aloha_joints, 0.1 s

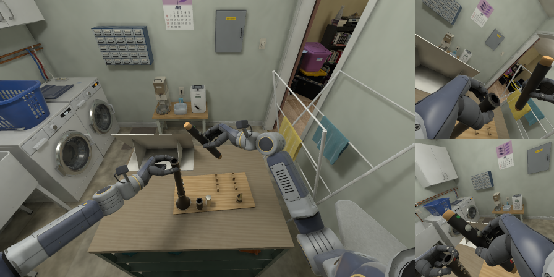R joints 33 36 -43 95 58 -59 33, 570 -40 407, 5 82 -58, 99 3 13, 21, tips 17 29 124, 21 66 126, 3 65 125, -12 63 121, -27 61 109. L joints 68 58 -110 94 -5 6 140, 535 88 327, 17 -95 -25, -98 -18 1, 23, tips 16 -26 124, 24 -63 125, 6 -64 125, -10 -43 56, -22 -42 51. Torso joints 807. Base. Head -5 42. Camera 118 -7 835, 74 -6 -67, -9 -100 0
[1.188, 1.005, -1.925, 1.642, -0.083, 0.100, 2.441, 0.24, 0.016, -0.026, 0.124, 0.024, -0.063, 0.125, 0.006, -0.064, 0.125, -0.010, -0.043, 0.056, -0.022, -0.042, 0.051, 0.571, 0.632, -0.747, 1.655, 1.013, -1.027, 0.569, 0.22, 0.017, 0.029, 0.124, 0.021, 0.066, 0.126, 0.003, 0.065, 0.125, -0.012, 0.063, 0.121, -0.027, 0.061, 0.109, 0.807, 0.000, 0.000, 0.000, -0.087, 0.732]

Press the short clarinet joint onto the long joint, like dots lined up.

[1.190, 1.001, -1.927, 1.640, -0.085, 0.101, 2.438, 0.08, 0.017, -0.047, 0.118, 0.022, -0.052, 0.122, 0.005, -0.054, 0.121, -0.010, -0.043, 0.056, -0.021, -0.042, 0.051, 0.531, 0.655, -0.720, 1.657, 1.128, -0.986, 0.637, 0.06, 0.020, 0.079, 0.094, 0.019, 0.033, 0.111, 0.004, 0.050, 0.119, -0.012, 0.057, 0.119, -0.027, 0.060, 0.108, 0.807, 0.000, 0.000, 0.000, -0.086, 0.732]
